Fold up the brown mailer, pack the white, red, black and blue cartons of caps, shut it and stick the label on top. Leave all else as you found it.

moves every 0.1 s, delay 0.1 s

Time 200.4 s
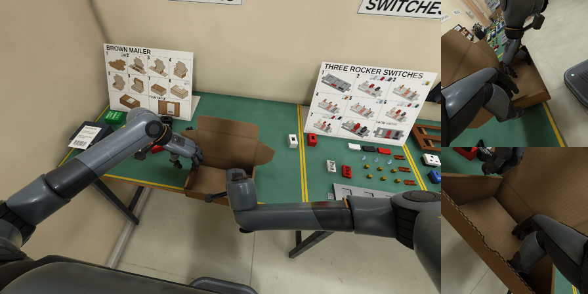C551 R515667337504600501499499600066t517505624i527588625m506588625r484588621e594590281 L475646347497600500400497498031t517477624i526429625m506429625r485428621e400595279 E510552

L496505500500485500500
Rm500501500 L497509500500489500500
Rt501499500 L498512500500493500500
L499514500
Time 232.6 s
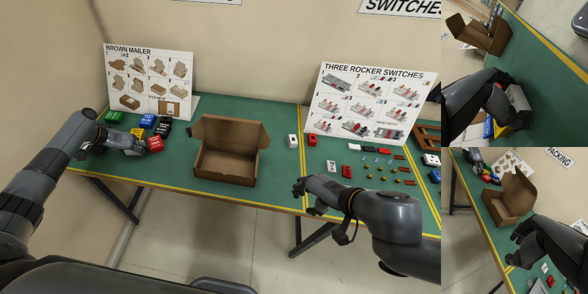C551 R562632308496600507461492592032t517522624i526571624m506571625r485572621e631542229 L414667381502592540400500504080t517501623i528405625m506405625r487460567e403595284 E510552

Lt500493500i500504500m500505500
Lt500494500i500504500m500505500
Lt500498500i500504500m500505500
Li500499500m500501500
Lt500494501i500501500m500501500r500500499
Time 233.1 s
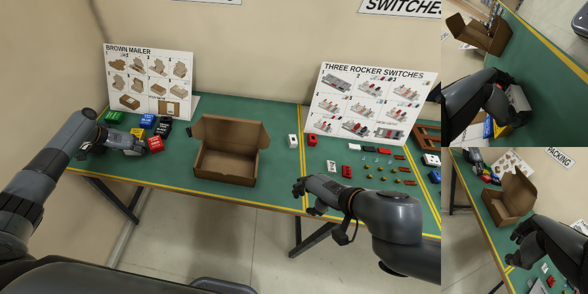C552 R562632308496600507461492592032t517522624i526571624m506571625r485572621e631542229 L414667381502592540400500504067t517494623i527410625m506411625r487460567e403595284 E510552

Lt500489500i500502500m500503499r500500497
Lt501487500i500505500m500505499
Lt501489500m500506500r500500497
Lt501489500i500506501m500507500r500500497
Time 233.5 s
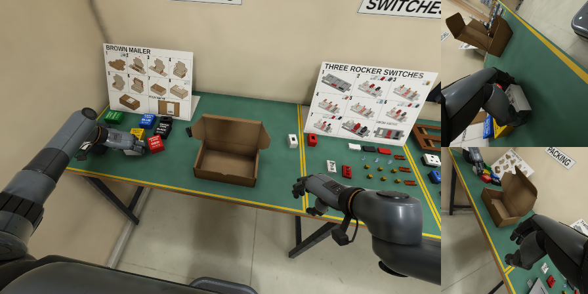C552 R562632308496600507461492592032t517522624i526571624m506571625r485572621e631542229 L414667381502592540400500504066t517492624i528410625m506410624r487460565e403595283 E510552

Lr500500497
Li500506500r500500497
hold
L500497500i500505500r500500497
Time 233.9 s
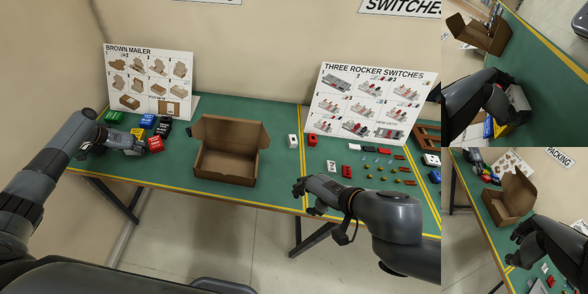C552 R562632308496600507461492592032t517522624i526571624m506571625r485572621e631542229 L414667381502592540400500504065t517492624i527411625m506411625r487460561e403595283 E510552

L500481500e490493495
L500464500e483488491
L505458498500497500500r500499499
L511460495500493500500
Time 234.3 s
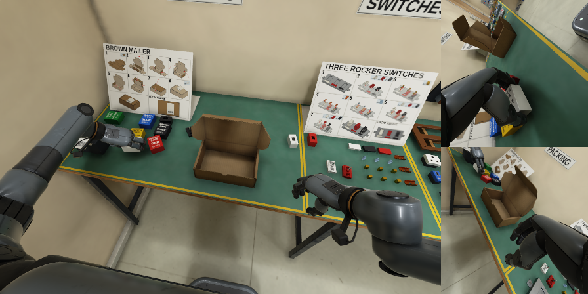C552 R562632308496600507461492592032t517522624i526571624m506571625r485572621e631542229 L414659381502592540400500504065t517492624i527411625m506411625r487460558e399592281 E510552

L520466491500489500500
L529473488500485500500r500499499
L536482485500482500500
L540490483500482500500
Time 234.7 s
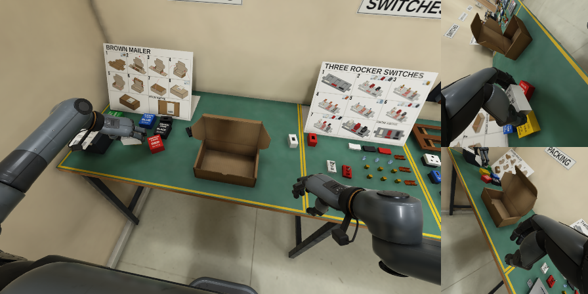C552 R562632308496600507461492592032t517522624i526571624m506571625r485572621e631542229 L422644377494592540401499488065t517492624i527411625m506411625r487459557e392589271 E510552

L543496482500482499500
L544499482500481499500
L544500481500481500500e518527483
L543499481501481500500e526533485
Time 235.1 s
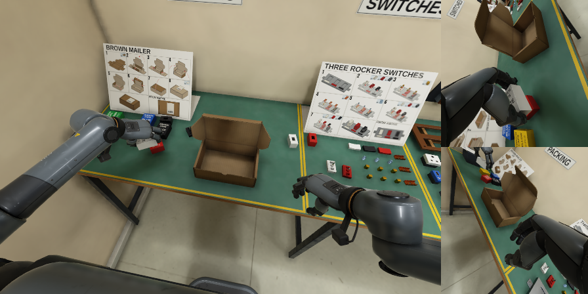C551 R562632308496600507461492592032t517522624i526571624m506571625r485572621e631542229 L439642369484592536408499461065t517492624i527411625m506411625r487458557e391593262 E510552

L542499482501481500500e531534489
L542500482500481500500
L543499483500481501500
L543499484500481501500
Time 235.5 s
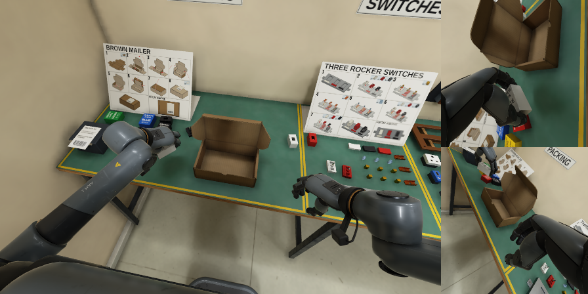C551 R562632308496600507461492592032t517522624i526571624m506571625r485572621e631542229 L457641361475592531422500437065t517492624i527411625m506411625r487458557e404607257 E510552

L543501488501481500500
L544503493501481500500
L544505499500481501500
L545505504500481501500
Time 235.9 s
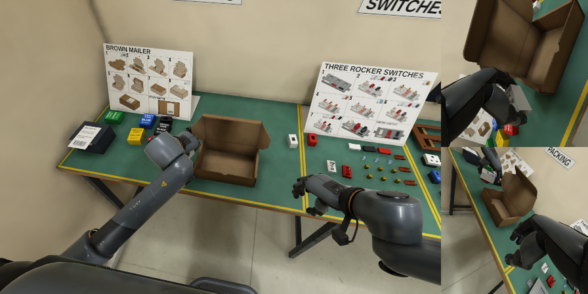C551 R562632308496600507461492592032t517522624i526571624m506571625r485572621e631542229 L476642355467592522444500417065t517492624i527411625m506411625r487458557e422618258 E510552

L546506506500482500500
L545507506500483500500e537499530
L538511509500486500500e521492537
L528516513501489500500e512489536
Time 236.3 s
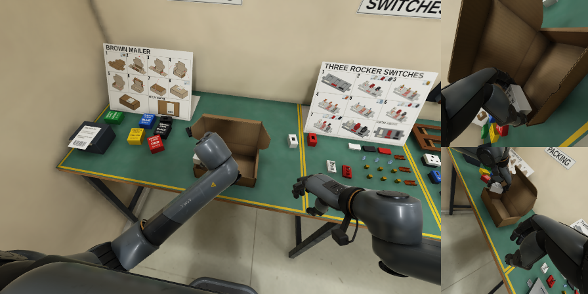C551 R562632308496600507461492592032t517522624i526571624m506571625r485572621e631542229 L498645357461592511471499404065t517492624i527411625m506411625r487458557e444619273 E510552

L516523515500493500500e506490527
L507529514e504494515
L503531511e503498505
L502531506e502499501
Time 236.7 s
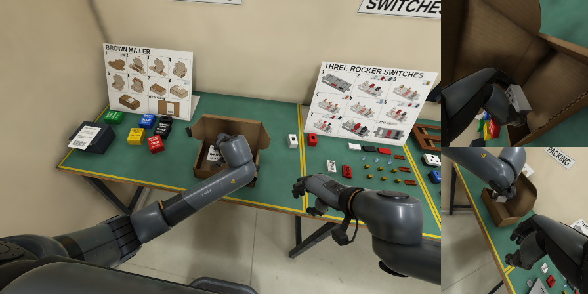C552 R562632308496600507461492592032t517522624i526571624m506571625r485572621e631542229 L504654362460591508479499402065t517492624i527411625m506411625r487458557e447616280 E510552

L501527503e498498504
L500521502e494496507
L499512502e495497506
L499504500
